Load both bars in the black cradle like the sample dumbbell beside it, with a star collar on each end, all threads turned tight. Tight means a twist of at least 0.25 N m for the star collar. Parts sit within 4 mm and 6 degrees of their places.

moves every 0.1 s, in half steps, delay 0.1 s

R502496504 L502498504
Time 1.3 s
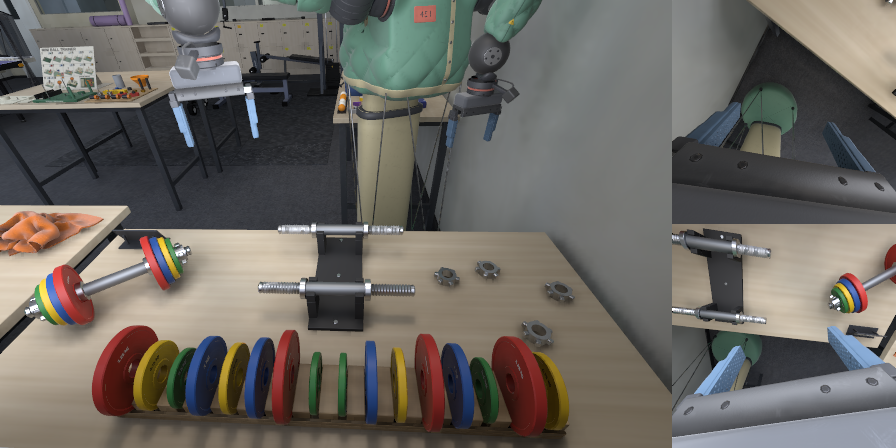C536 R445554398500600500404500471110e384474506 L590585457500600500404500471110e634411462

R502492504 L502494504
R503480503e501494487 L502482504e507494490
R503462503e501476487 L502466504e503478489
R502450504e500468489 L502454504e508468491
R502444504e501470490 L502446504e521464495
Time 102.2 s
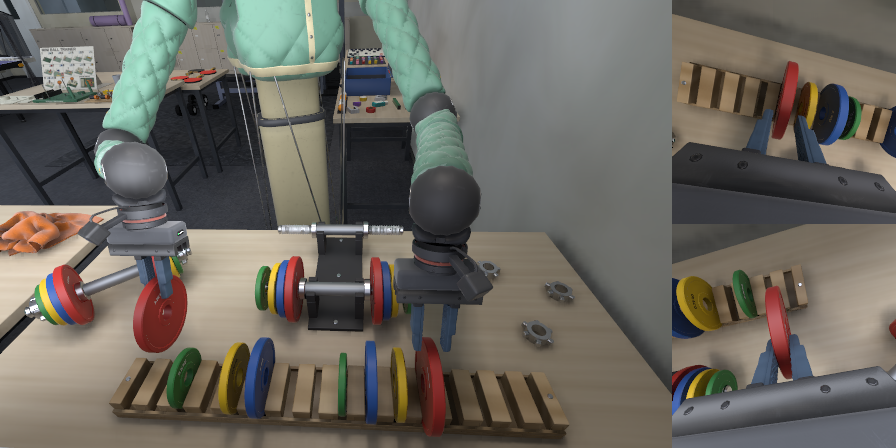C536 R419603344498594466400500506016e347581462 L531607315498594466400500506030e561564458

L501530490
L500520494
L501510499
L501502501
hold
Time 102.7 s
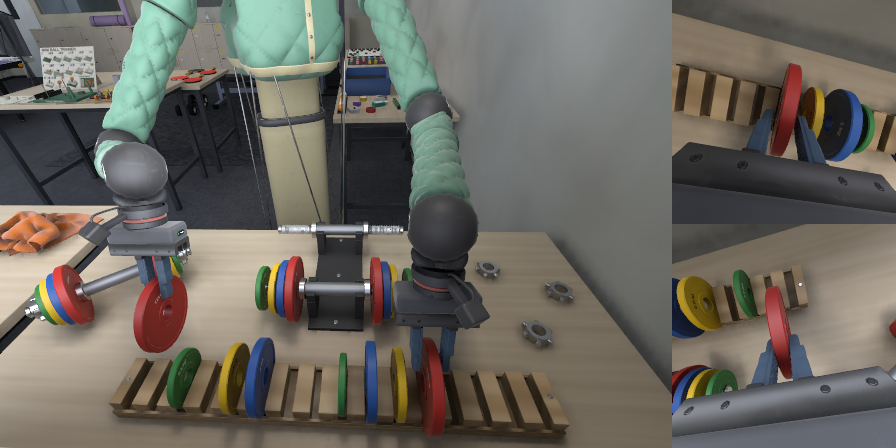C536 R419603344498594466400500506016e347581462 L531613313498594466400500506030e559564457

hold
L503496503499500501470
hold
L502496504500500500500
hold
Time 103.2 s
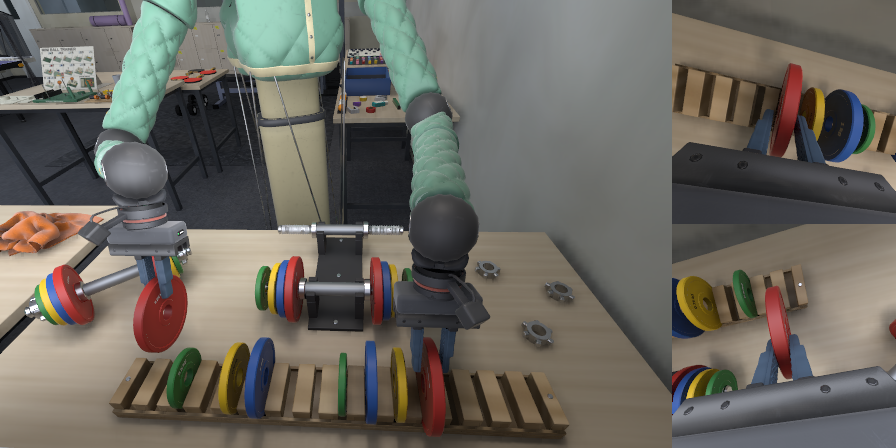C536 R419603344498594466400500506016e347581462 L531613313498594466400500506016e559564457

hold
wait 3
L500484506
L502470507
L502448510
L502434510
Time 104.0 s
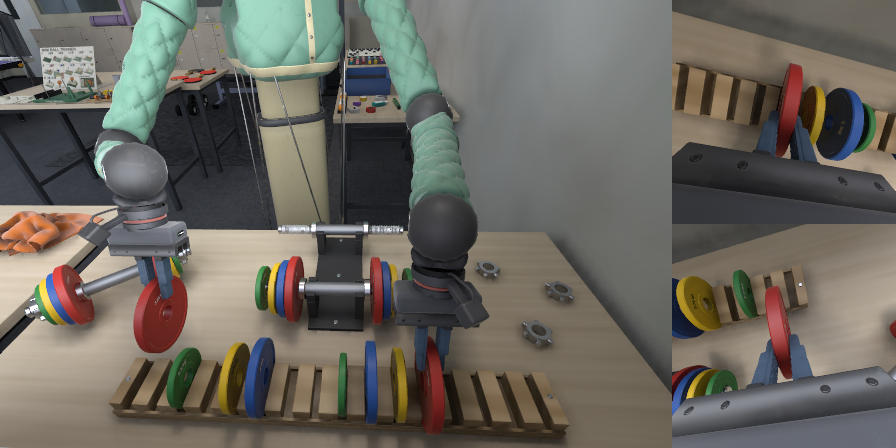C536 R419604343498594466400500506016e347581462 L532609314498594467400500506016e560564458

L500436511
L500450508
hold
L501486501
hold
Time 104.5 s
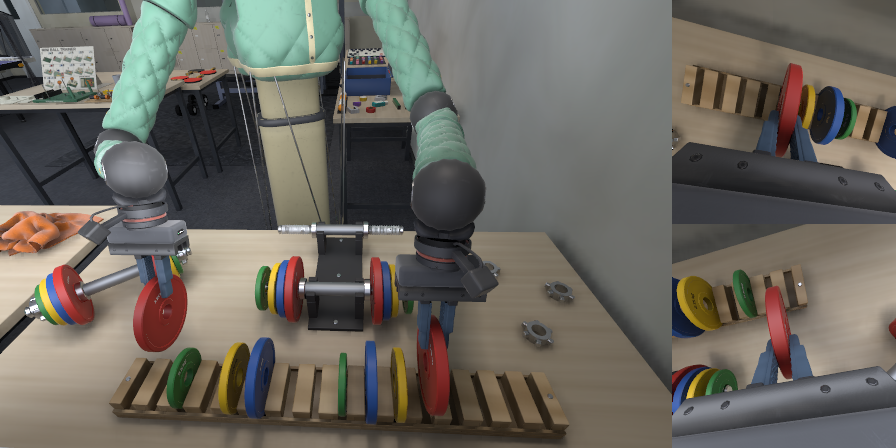C536 R419603344498594466400500506016e347581462 L532602315498594467400500506016e562563458

hold
hold
hold
L502486507
L502486507497500500500
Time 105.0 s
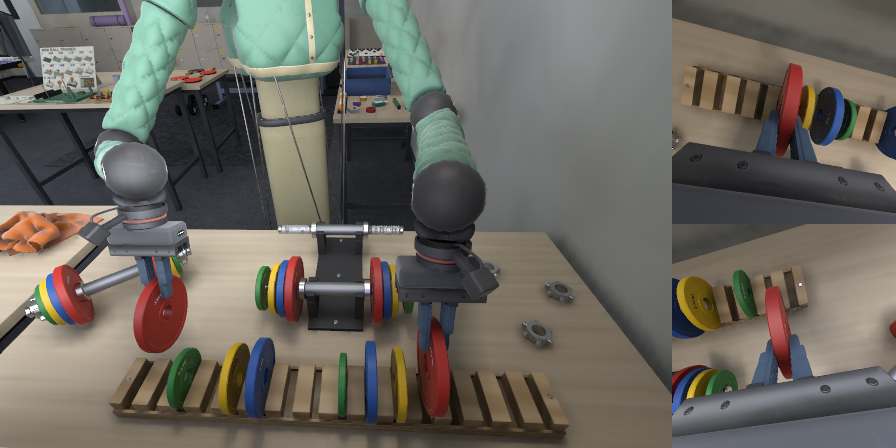C536 R419603344498594466400500506016e347581462 L532602315498594467400500506016e562563458

hold
hold
R507490515 L502476504
R515492531 L503462508
R527496556 L506446522
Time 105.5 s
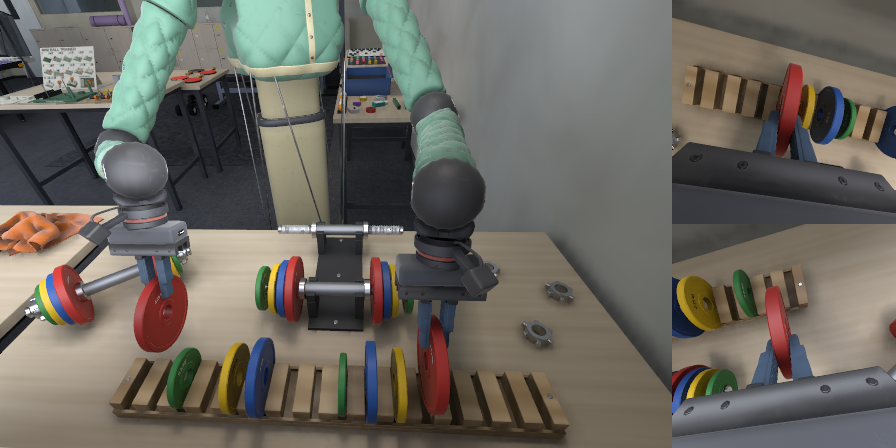C536 R421604346498594466400500506016e347582464 L532599316498594466400500506016e563563458

R535498577 L511442544
R542502592 L517450569e535512527
R545502595 L522470587e541526547
R548504598 L528492595e541534558
R546506596 L527506597e539538567
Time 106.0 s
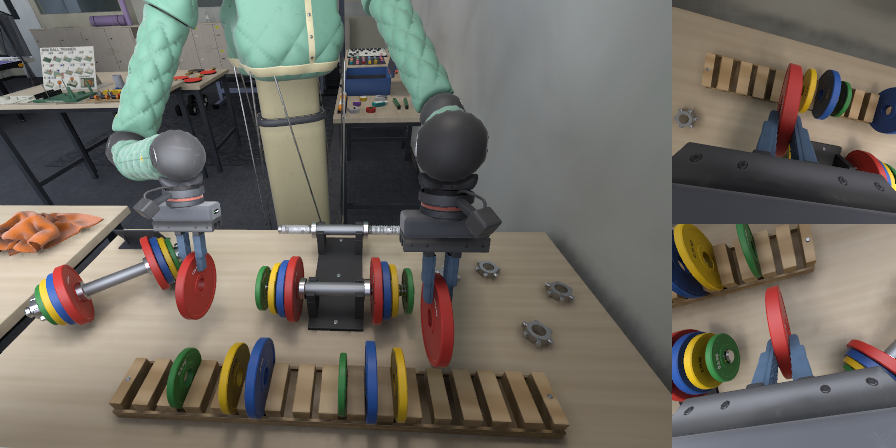C536 R432607370498594466400500506016e347588476 L536591334498594466400500506016e574570471

R546508596 L527516597e536536570
R545506598 L524520597e536534573
R545504598 L524524597e536532575
R546504596 L524526597e533528578
R548506598 L527528597e533526581
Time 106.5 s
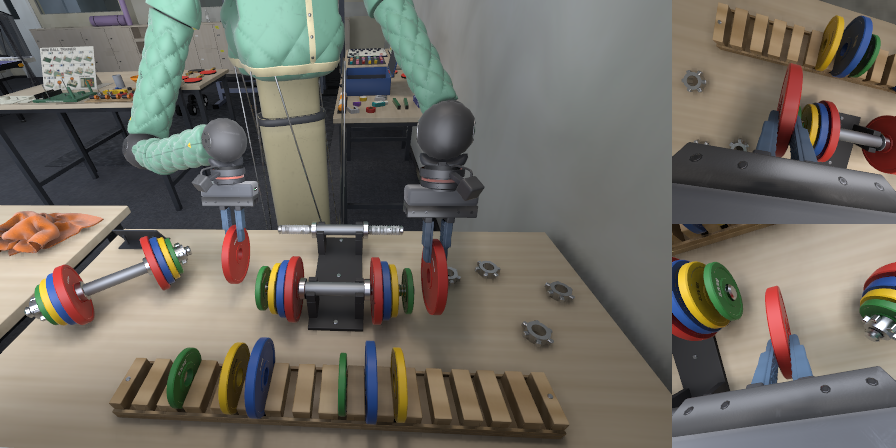C536 R444611396498594466400500506016e349594490 L543598360498594466400500506016e586580494

R543504591 L526526594e532522580
R537502580 L525530596e532520583
R531500566 L521530597e531516587
R519498541 L515526594e526512583
R512494525 L511524596e525508584
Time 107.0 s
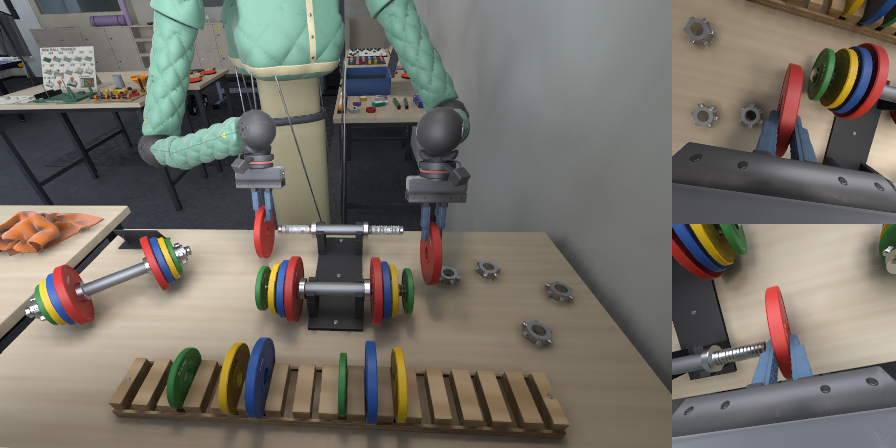C536 R453613415498594466400500506016e352597500 L548607383498594466400500506016e595585519

R505492513 L504520595e522506581
R500492506 L495516592e517506575
L485510577e510506559
L480502559e502504538
L480496539e498502523
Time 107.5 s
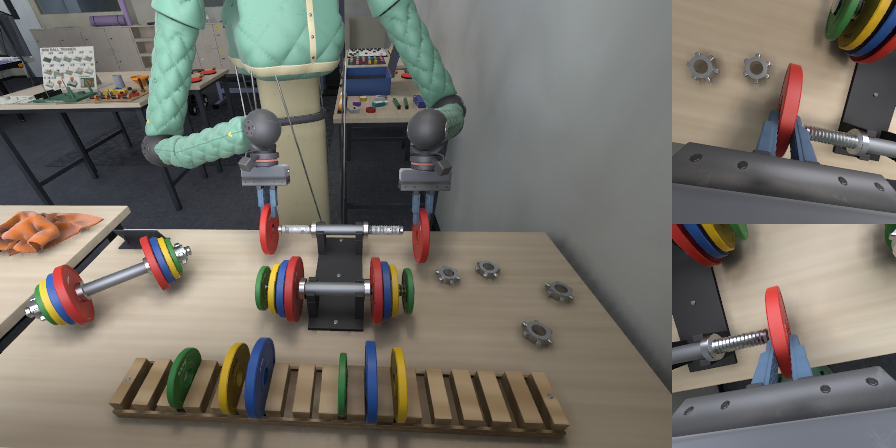C536 R454613417498594466400500506016e353598500 L547614407498594466400500506016e599586539

L484492523e497502509
L492490509497500500500
hold
hold
hold
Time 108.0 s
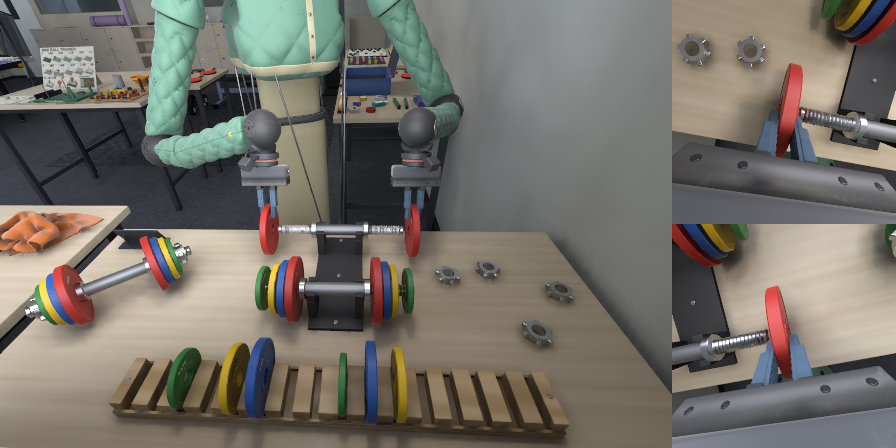C536 R454614416498594466400500506016e353598500 L545614410498594466400500506016e599587541

hold
hold
R496490502 L497490503
L496492502
R496490502
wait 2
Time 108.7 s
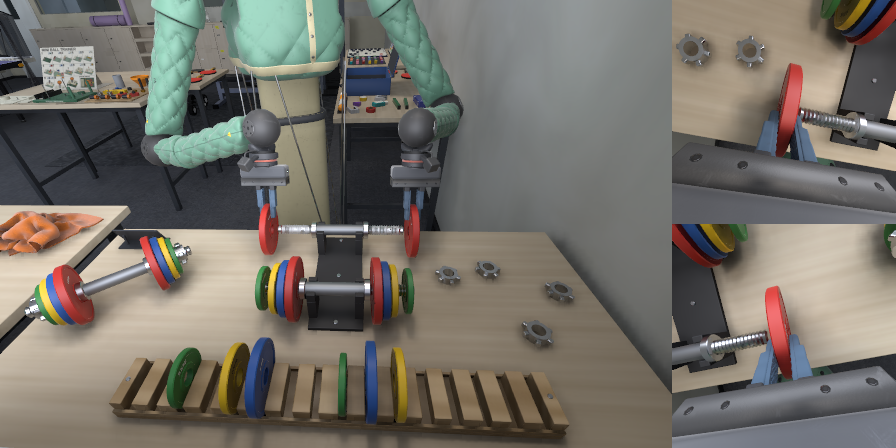C536 R453614416498594466400500506016e352597500 L545614410498594466400500506016e599587541

R506490503 L492490503
R513492504 L486490503
R518492504 L482490505
R520490502 L482488505
R517490500 L482488505
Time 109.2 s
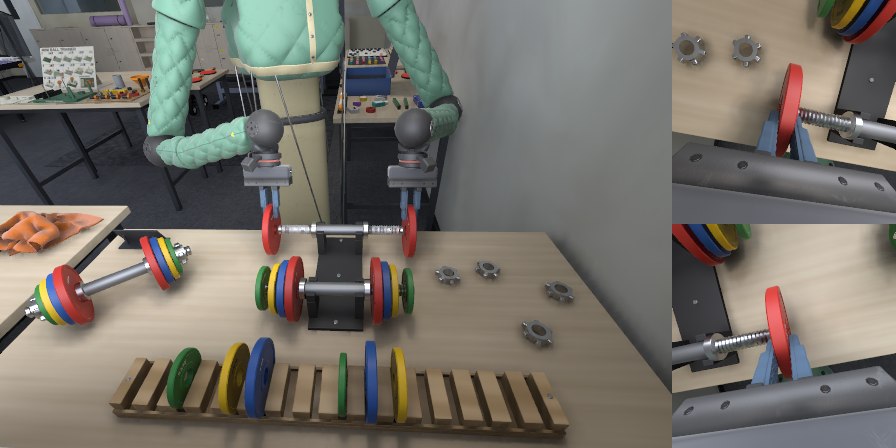C536 R457614416498594466400500506016e356599499 L542614410498594466400500506016e597588540

R513490501 L486490503
L490490502
hold
R499490501 L497490503
hold
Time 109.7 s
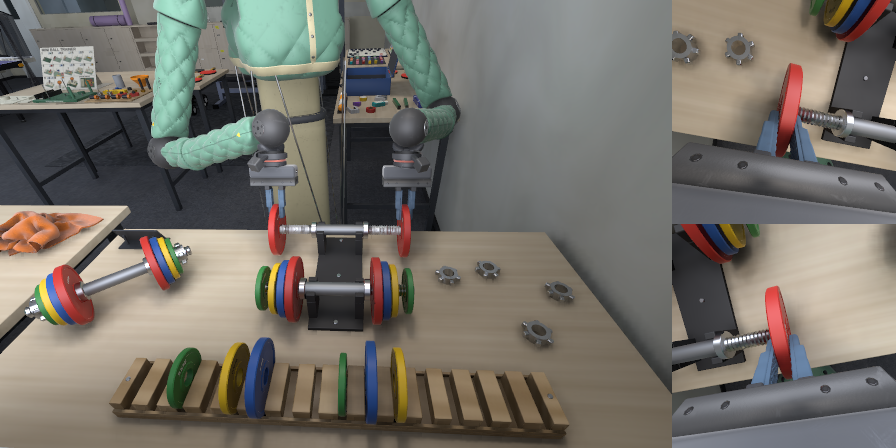C536 R459614416498594466400500506016e358599499 L540614410498594466400500506016e596589540

hold
hold
R509490503 L490490502
R520490502 L477490503
R533490501 L463490504
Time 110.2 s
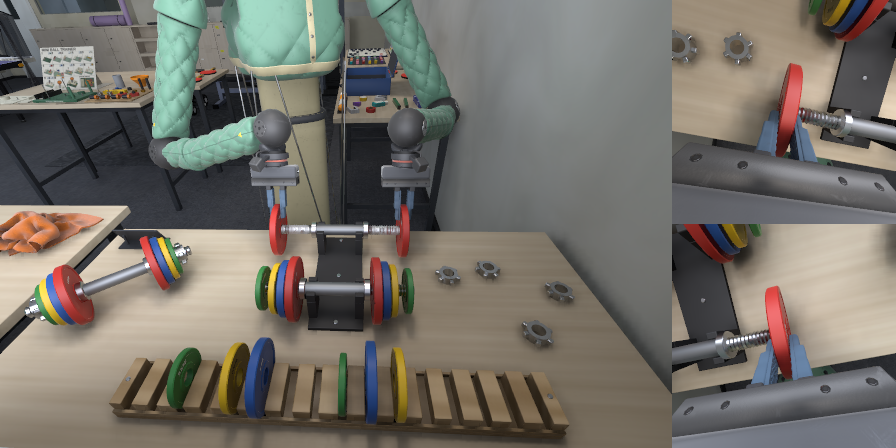C536 R462614416497594466400500506016e360600498 L537614411498594466400500506016e595589539

R542490499 L455488504
R548490499e547510473 L448490506
R548490499e546508475 L448490506
R545490502e546508478 L451490506
R541490500 L455490504
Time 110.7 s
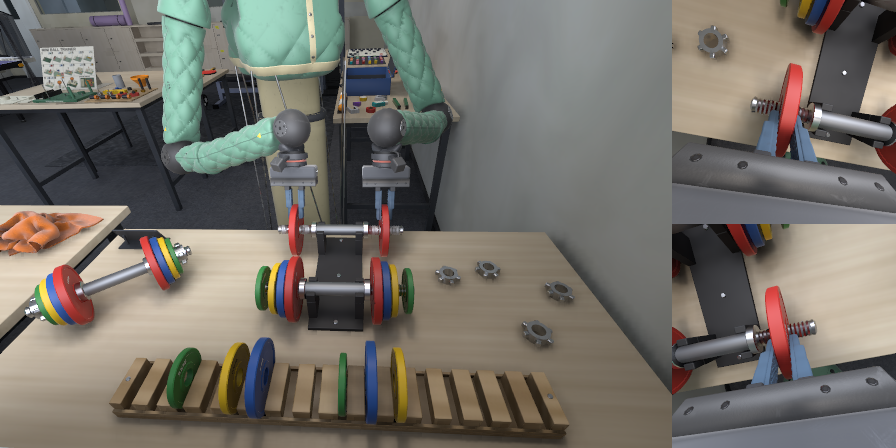C536 R474614415498594466400500506016e372603493 L525614411498594466400500506016e587593536

R530490501 L468490505
R518496501500500500510 L479496502499500501510
R507496501500500500505 L490498502500500500505
L494496500
hold
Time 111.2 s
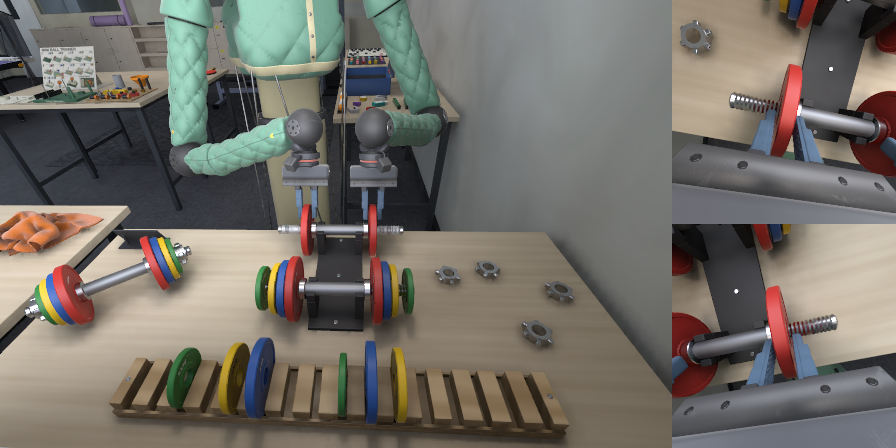C536 R479613415498594466400500506021e377604492 L520614411498594466400500506021e584594534

hold
hold
hold
hold
hold
R499484499 L499484499
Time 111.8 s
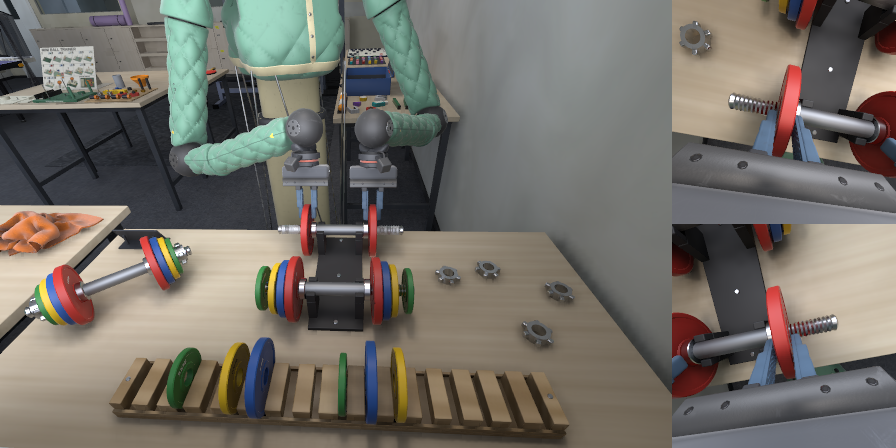C536 R479613415498594466400500506021e377604492 L520614411498594466400500506021e584595534

R497470492 L498470493
R497452483 L497452483
R497440475500500500508 L497440475500500500508
R493450455 L495448453
R488468431e510484443 L490466432
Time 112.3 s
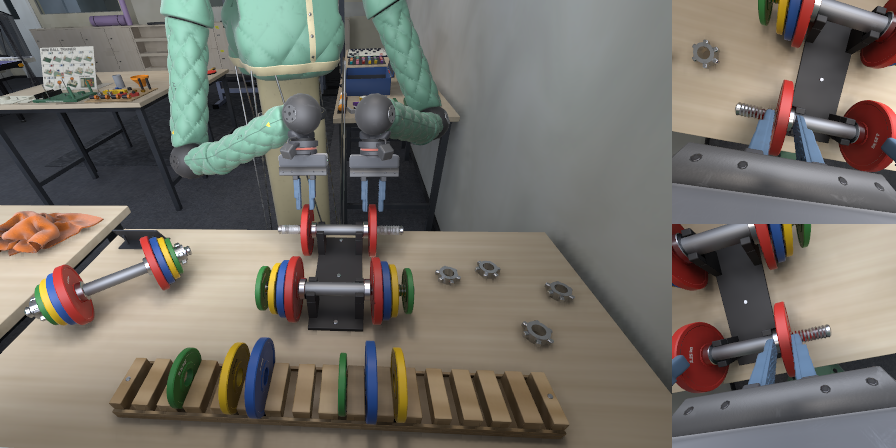C536 R478602406498594466400500506029e381603484 L519602403498594466400500506029e583593524

R484482410e505480439 L488480411
R480490399e507480438 L486488399
R480494396e508480439 L486492396
R482494397e508476439 L485492397
R483492396 L486490396
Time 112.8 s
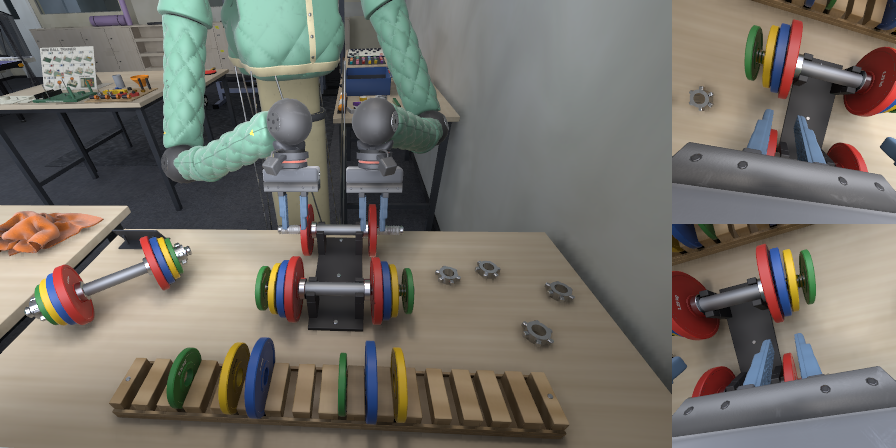C536 R474600380497594466400500506029e382597468 L516601377498594467400500506029e574589501

R483492396 L487492397
R483494399 L489494398
R485494397 L489494396
R483496396 L487496397
R485500397 L489500398
